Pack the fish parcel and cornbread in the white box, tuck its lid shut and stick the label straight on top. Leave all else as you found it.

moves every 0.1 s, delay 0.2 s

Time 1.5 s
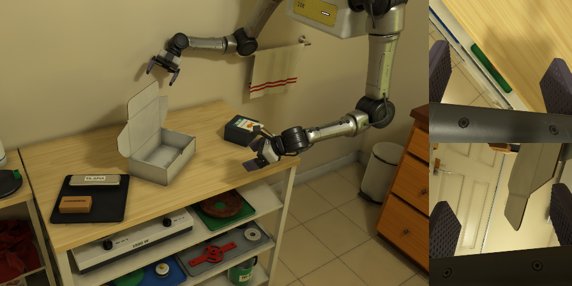C533 R450664626464556426591539485094e541644695 L539693534427562528526486596094e646652554

hold
R500497500 L500497500
R500492500e500492500 L500492500e500492500
R500487500e500485500 L500487500e500485500
R499487500e500485500 L500488500e500485500
R500494500e500493500 L500494500e500493500
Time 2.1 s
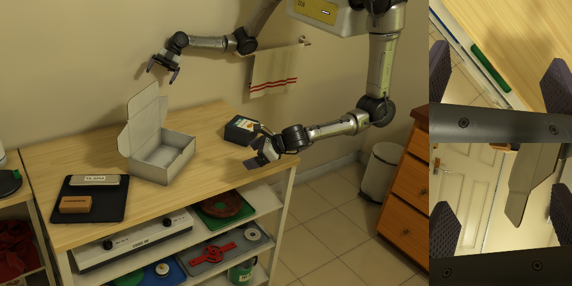C533 R450661626464556426591539485094e541643695 L539691534427562528526486596094e647651554

hold
hold
hold
R510497494501497499460 L509497496499503500484
R521495486502493499460 L520494491498507500500
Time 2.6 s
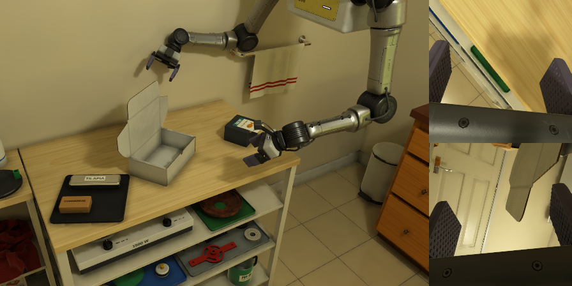C533 R450659626464556426591539485094e541639695 L539689534427562528526486596094e646648554

R533494476504490498460 L532491484497511499500
R542492471505487497500 L539489481496514499500
R546491468505486497460 L543488479495515499500
R546491468505486497460 L544489479495515498500
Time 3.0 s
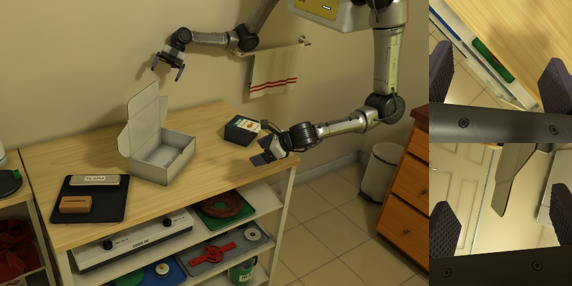C533 R456658622470559425592538492094e542639696 L545687531429563532532488594089e653645548

R546490468505485496460 L543488479496515498500
R546489469505485496460 L543488479496515499500
R545490469505486497465 L543489479496515499500
R546490469504485497500 L544489479496516498500
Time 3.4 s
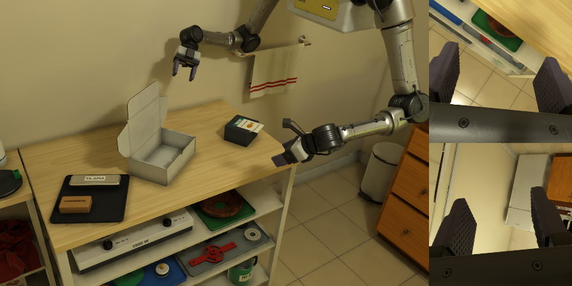C533 R478653606490566426593533517054e542640694 L566681521441568543554494584078e667638535

R546489468504485496500 L544488479496516498500
R545490469505486496500 L543488479496515499500
R546490469505485497500 L544489479495515499500
R546490469505485497500 L544489478495515498500
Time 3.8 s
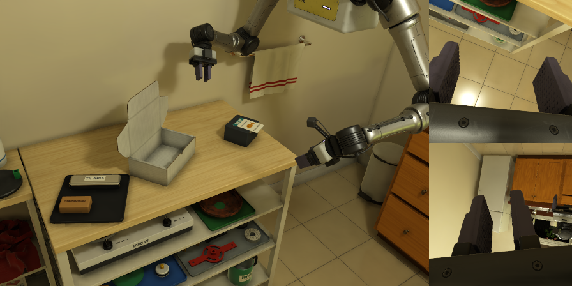C533 R496649595507571430589528537022e540641688 L583676513452572550570497571078e678627524

R545489470505486496500 L544488478496515498500
R545489470505486496500 L544488478496515498500
R546490470505485497500 L544489479496515498500
R546490470505485497500 L544489478495516499500
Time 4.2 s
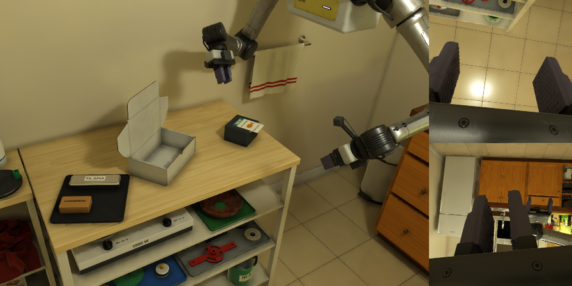C533 R518644580527576441579518559019e538643675 L604671502467577555586500551078e688614517

R544489470505486496500 L544489478495516499500
R545489470505486496500 L545489478496515498500
R545489470505486497500e491491460 L544488478496515498500
R543489472504486497500e483486463 L542489479496514498500
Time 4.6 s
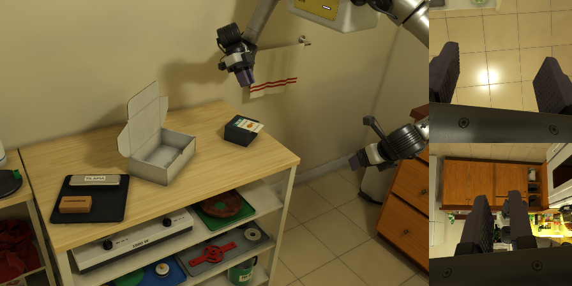C533 R538640567542578454565510576019e537643657 L624666493481581556596502529078e695601512

R534491477504488497500e484486469 L534491483496512499500
R525494484503492498500e493490476 L525494488497509499500
R513497492501496499500 L513497494
L504499498
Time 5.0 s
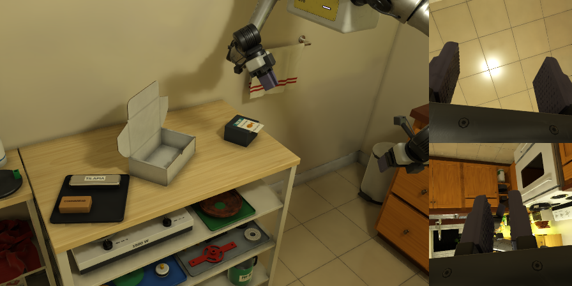C533 R557635555553579469548501588019e533638641 L641661484494584553600501509078e700592511

hold
hold
hold
B501500496
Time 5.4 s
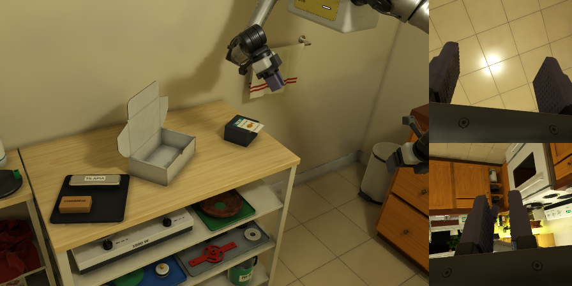C533 R560635553555579472545500589019e532637638 L645660483497585552600500505078e701590511

B503500490
B506500483
B509500476
B512500469
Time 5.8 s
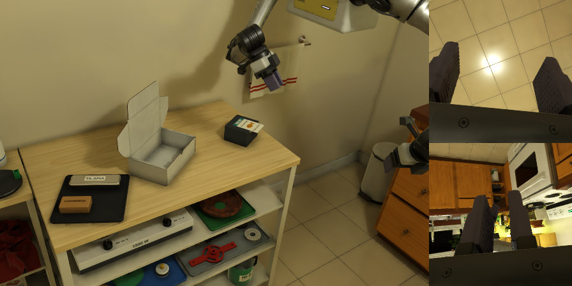C533 R558635553554579471547500588019e532637638 L641660481498585552600500504078e699590509

B514501462
B517502456
B520502450
B522503444
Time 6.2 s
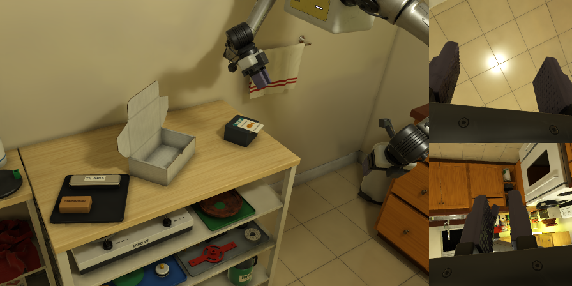C533 R547635556551579466555500583019e530637643 L623660476503585552600500493078e685590499

B525504439
B527506435
B529509430
B531510426
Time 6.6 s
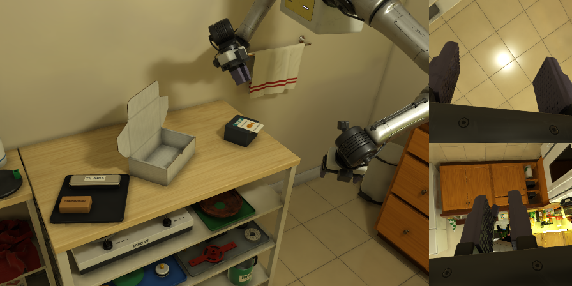C533 R529635562544579457569500572019e527637650 L590660470512585551597500476078e656590483

B532512423
B533516421
B533518419
B533520418
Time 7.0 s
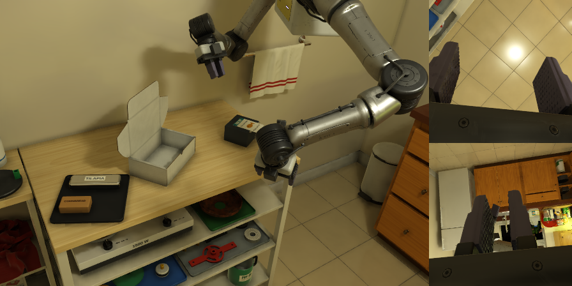C533 R509635569535579449582500557019e526637657 L551660467522585548591500458078e614590465

B533523416
B531525416
B529527416
B526528417
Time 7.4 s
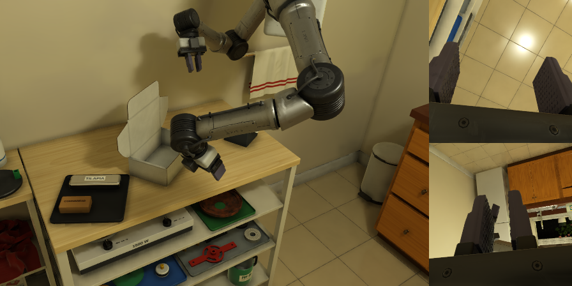C533 R486635581520579442595500532019e526637661 L498660472535585540575500434078e564590453

L500500500 B524529419
B522529421
B519528425
B515527428
